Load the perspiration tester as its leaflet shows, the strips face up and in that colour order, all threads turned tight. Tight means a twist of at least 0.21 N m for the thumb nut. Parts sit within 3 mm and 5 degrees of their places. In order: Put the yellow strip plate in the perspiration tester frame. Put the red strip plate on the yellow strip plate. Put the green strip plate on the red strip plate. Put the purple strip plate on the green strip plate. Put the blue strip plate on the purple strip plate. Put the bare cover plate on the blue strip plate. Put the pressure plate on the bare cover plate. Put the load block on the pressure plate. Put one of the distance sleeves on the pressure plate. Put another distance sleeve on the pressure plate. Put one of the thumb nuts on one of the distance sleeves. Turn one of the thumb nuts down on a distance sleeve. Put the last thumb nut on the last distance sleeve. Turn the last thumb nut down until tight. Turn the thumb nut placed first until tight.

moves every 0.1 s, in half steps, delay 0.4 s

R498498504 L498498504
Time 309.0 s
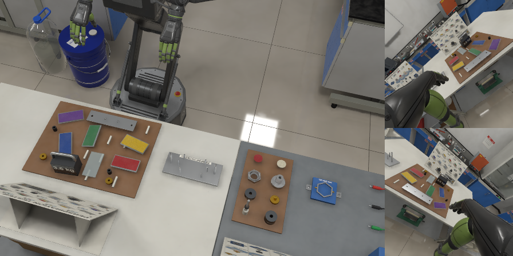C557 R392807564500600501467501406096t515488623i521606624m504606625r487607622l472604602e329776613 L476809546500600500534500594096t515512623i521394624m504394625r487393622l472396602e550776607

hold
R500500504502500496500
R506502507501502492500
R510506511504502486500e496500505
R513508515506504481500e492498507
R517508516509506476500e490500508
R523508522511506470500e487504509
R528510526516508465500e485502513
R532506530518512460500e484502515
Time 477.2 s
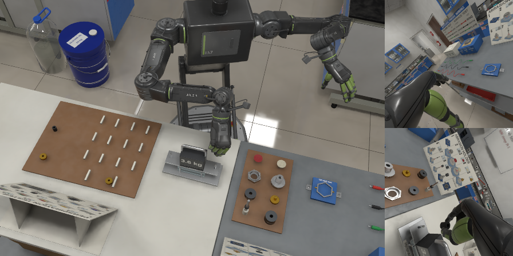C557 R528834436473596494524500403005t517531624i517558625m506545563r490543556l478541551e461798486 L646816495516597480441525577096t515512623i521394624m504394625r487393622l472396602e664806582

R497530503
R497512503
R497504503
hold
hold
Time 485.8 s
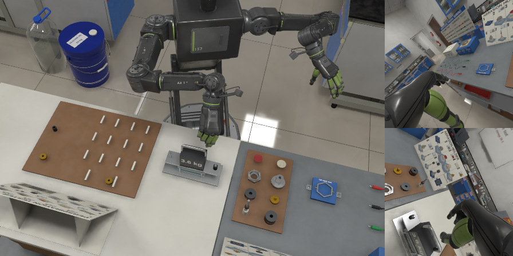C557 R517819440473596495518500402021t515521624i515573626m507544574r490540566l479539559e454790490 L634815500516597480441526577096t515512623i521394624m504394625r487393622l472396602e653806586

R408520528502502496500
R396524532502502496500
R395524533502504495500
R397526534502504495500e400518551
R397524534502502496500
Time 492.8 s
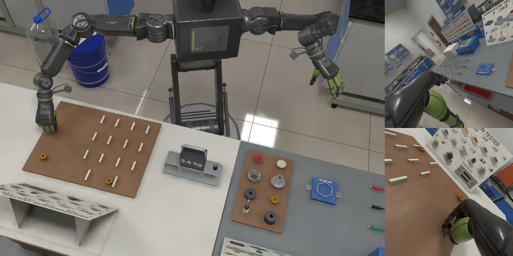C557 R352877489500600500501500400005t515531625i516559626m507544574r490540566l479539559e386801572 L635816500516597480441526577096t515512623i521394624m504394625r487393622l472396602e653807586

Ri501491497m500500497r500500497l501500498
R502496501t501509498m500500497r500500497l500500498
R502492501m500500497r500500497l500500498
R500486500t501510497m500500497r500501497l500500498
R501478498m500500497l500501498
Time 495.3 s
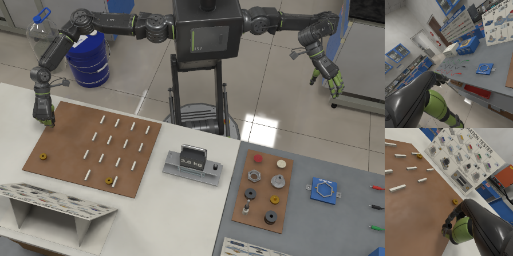C557 R352866489500600500501500400004t516532624i516558625m507545563r490543556l478542551e386799575 L635816500516597480441526577096t515512623i521394624m504394625r487393622l472396602e653807586

R605484467500504500500
R606484465499504497500
R606486465501504498500
R605486467500504500500
R606486465500504500500
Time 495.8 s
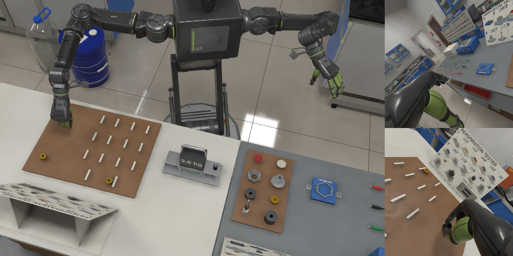C557 R376860482499600500498500400004t516532624i516558625m507545563r490543556l478542551e387795579 L635816500516597480441526577096t515512623i521394624m504394625r487393622l472396602e653806586

R605486467501506498500
R605486467
R603486466498504499500
R603484466498504499500
R605484467500506500500
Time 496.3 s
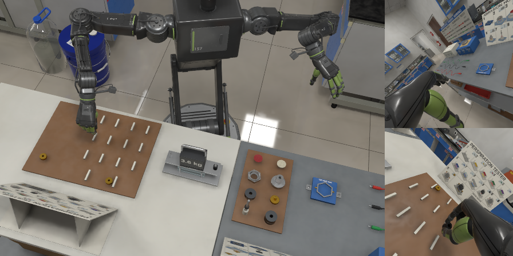C557 R408856472500600500493500400004t516532624i516558625m507545563r490543556l478542551e386796568 L635816500516597480441526577096t515512623i521394624m504394625r487393622l472396602e653807586

R605486467
R605486467500504500500
R604486468500504500500e534518401
R604484468499504502500 L499498502
R603484468499504502500
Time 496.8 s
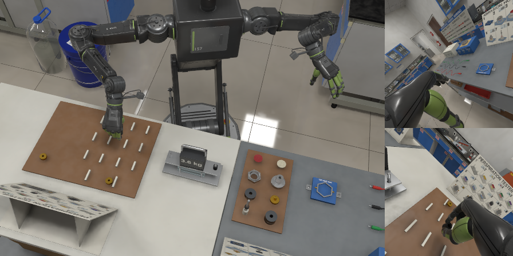C557 R433853464500600500489500401004t516532624i516558625m507545563r490543556l478542551e387801552 L635816500516597480441526577096t515512623i521394624m504394625r487393622l472396602e653807586

R603486468500504500500
R603484468500504500500
R599492470498504499500
R589506474498504499500e573506430
R563518482500504500500e555504452
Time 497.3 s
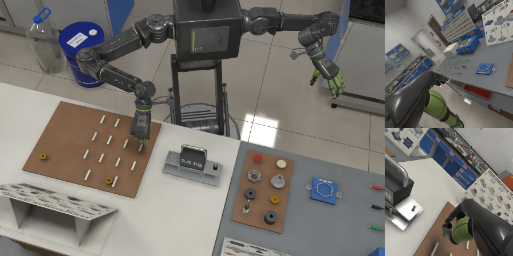C557 R461849455499600500486500401004t516532624i516558625m507545563r490543556l478542551e398806525 L635816499516597480441525577096t515512623i521394624m504394625r487393622l472396602e653806586

R530522492
R504518500
R497508503
hold
hold
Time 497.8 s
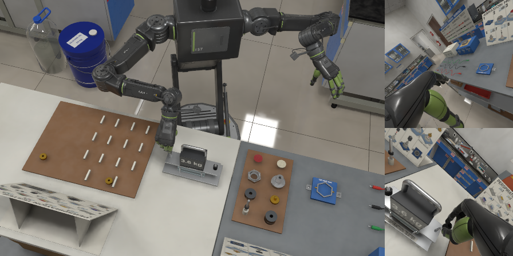C557 R483851448499600500482500402004t516532624i516558625m507545563r490543556l478542551e417809505 L635816499516597480441525577096t515512623i521394624m504394625r487393622l472396602e653806586

hold
hold
hold
hold
hold
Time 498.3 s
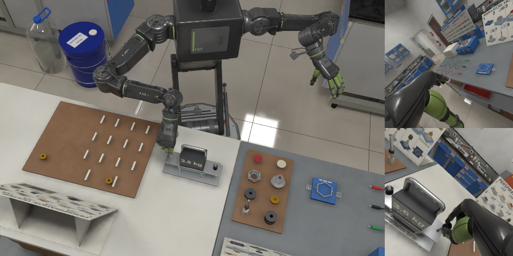C557 R484852448499600500482499402004t516532624i516558625m507545563r490543556l478542551e417810505 L635816499516597480441525577096t515512623i521394624m504394625r487393622l472396602e653806586

hold
R494498504
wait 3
R499502502
R499506502
R497506503
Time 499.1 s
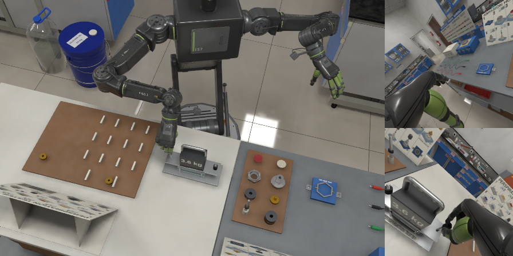C557 R483852448499600500482499402004t516532624i516558625m507545563r490543556l478542551e417810505 L635816499516597480441525577096t515512623i521394624m504394625r487393622l472396602e653806586

R497504503
R497506501
R499510502
R499512502
R499510502
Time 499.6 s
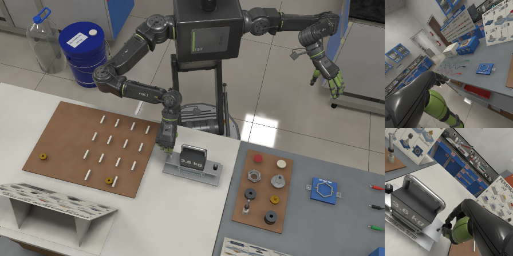C557 R483854449499600500482499402004t516532624i516558625m507545563r490543556l478542551e417810505 L635816499516597480441525577096t515512623i521394624m504394625r487393622l472396602e653806586

R497506501t500514495
R497504503
hold
hold
hold
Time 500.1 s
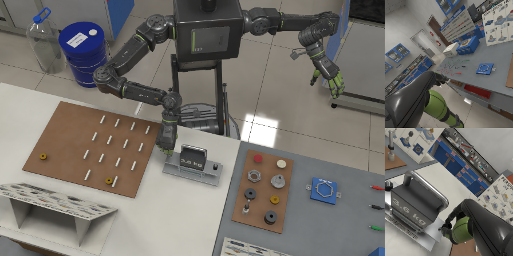C557 R483857449500600500482500402004t516532624i516558625m507545563r490543556l478542551e417812506 L635816499516597480441525577096t515512623i521394624m504394625r487393622l472396602e653806586

hold
hold
R497502501
R497508501
R499514502
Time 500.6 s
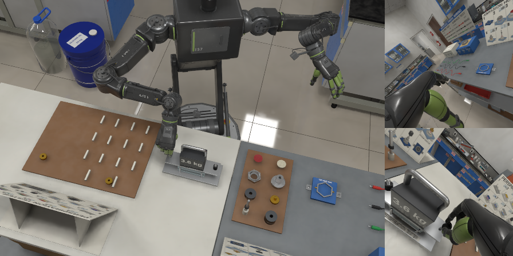C557 R483857449500600500482499402004t515533624i516558625m507545563r490543556l478542551e417812506 L635816499516597480441525577096t515512623i521394624m504394625r487393622l472396602e653806586

R497520501
R497524501
R497522503
R497516503
R497510501
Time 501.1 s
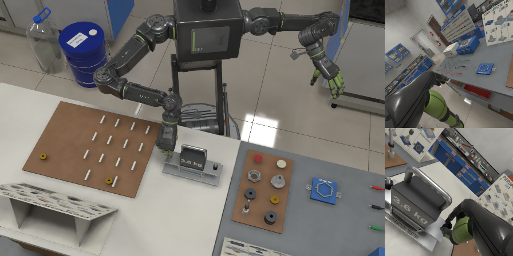C557 R483859449499600500482500402004t515533624i516558625m507545563r490543556l478542551e417813506 L635816499516597480441525577096t515512623i521394624m504394625r487393622l472396602e653806586

hold
hold
hold
R497502501t501507498i501493498
Rt500501500i500499500
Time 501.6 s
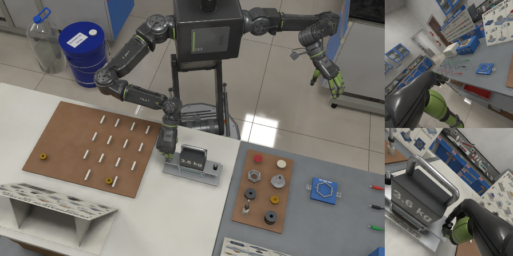C557 R483864449499600500482500402004t515532624i516558625m507545563r490543556l478542551e417815506 L635816499516597480441525577096t515512623i521394624m504394625r487393622l472396602e653806586

Rt500498500i500502500
R497498501t500496500i500504500
R497492501t500490500i499513500m500500502r500499502l500499501
R498482504t500488500i499514500m500498506r500500504l501497503
R497470503t500494500i500509500m500499504r500499504l501498505
R488466503499500502500t500499500m499499507r500497504l500499503
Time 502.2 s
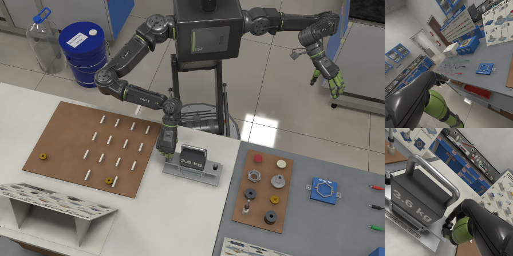C557 R483864449500600499482499402006t515531624i516559626m507545563r490543556l478542551e417815506 L635816500516597480441525577096t515512623i521394624m504394625r487393622l472396602e653806586

R456470504500498504500m499500506r500498504l500500502
R422478506502496505500i500499500r500499505l500500502e451478541
R400488507502496505500m500500502e439474556
R392498506500496504500m500500501l501500502
R391504508500496504500
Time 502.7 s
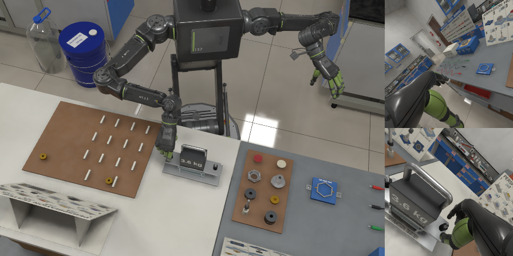C557 R482859449499600499482499402022t515520624i515573626m507544569r490541561l479539555e416813506 L635816499516597480441525577096t515512623i521394624m504394625r487393622l472396602e653806586

R391502508502496505500m500500501l500500502
R391502508502496505500
R392504506499496506500
R391504508499496506500
R391502508501496507500
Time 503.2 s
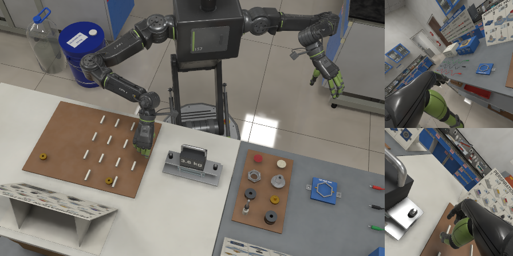C557 R457857450494600500486499401021t515521624i516572626m506544574r490540566l479539558e401808521 L635816499516597480441525577096t515512623i521394624m504394625r487393622l472396602e653807586

R391502508502496505500
R394504507500496504500
R392502506499496506500
R391502508501496507500
R391502508499496506500
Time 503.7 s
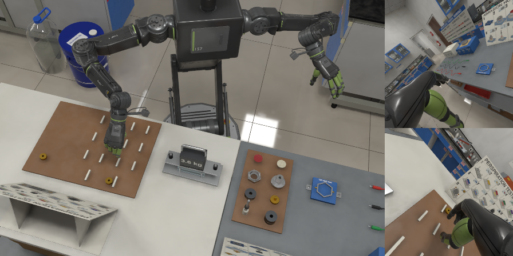C557 R428859451488599501490500401021t516521624i516572626m506543574r490540566l478539559e392805538 L635816499516597480441525577096t515512623i521394624m504394625r487393622l472396602e653807586

R394502507499496506500
R394504507499496506500
R394504507499496506500
R394502507501496507500
R394502507501496507500
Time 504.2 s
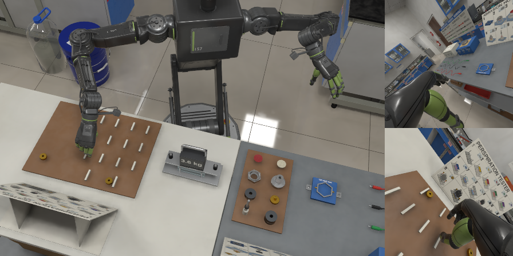C557 R398860452483599501494500400021t515521624i516572626m506543574r490540566l478539559e388802549 L635816500516597480441526577096t515512623i521394624m504394625r487393622l472396602e653807586

R394504507499496506500
R396504507499496506500
R407514506499496506500
R423526505499496506500
R454530503499496506500
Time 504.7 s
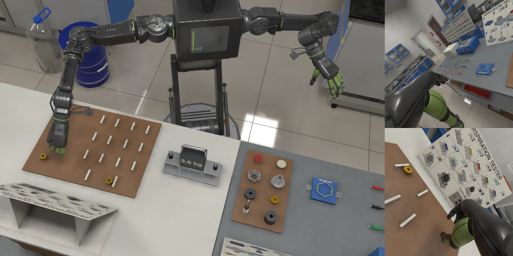C557 R369861453478598501497501400021t516521624i516572626m506543574r490540566l478539559e388802551 L635816500516597480441526577096t515512623i521394624m504394625r487393622l472396602e653807586

R483524503500498504500
R499512502
hold
hold
hold
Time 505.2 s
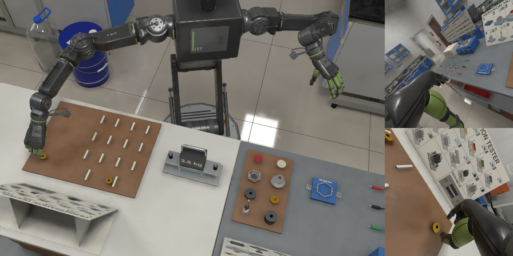C557 R347867454474596500501500400021t515521624i516572626m506543574r490540566l478539559e389805544 L635816499516597480441526577096t515512623i521394624m504394625r487393622l472396602e653807586

hold
hold
hold
R504496502
hold
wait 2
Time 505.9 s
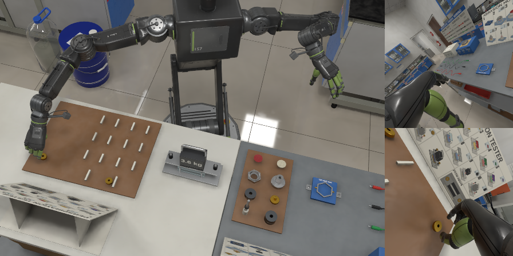C557 R346869454473596500501500400021t515521624i516572626m506543574r490540566l478539559e390806544 L635816500516597480441526577096t515512623i521394624m504394625r487393622l472396602e653807586

R503504499t499496500i499504500
R503512499
R502522501
R499528502501498503500
R499528502t500499500
R501526503500500500500
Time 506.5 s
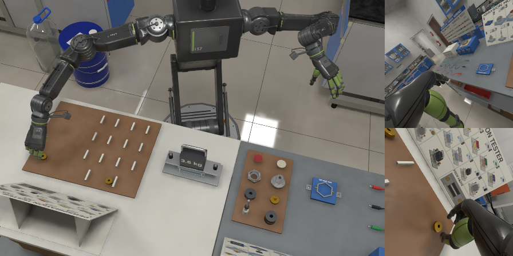C557 R347870453473596500501500400024t515520624i515574626m506543574r490540566l478539559e390806544 L635816500516597480441526577096t515512623i521394624m504394625r487393622l472396602e653807586

R502518501
R502512501
hold
hold
hold
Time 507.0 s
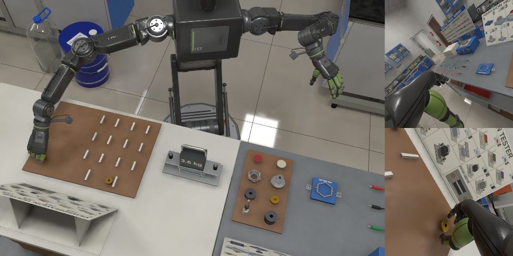C557 R346877454472596500502501400027t515517624i515576626m506544574r490540566l478539559e391809542 L635816499516597480441526577096t515512623i521394624m504394625r487393622l472396602e653807586

Rt500505500i500494500
hold
Rt500505500i500493500
Rt500504500i500493500
Rt500504500i500493500
Rt500504500i500493500
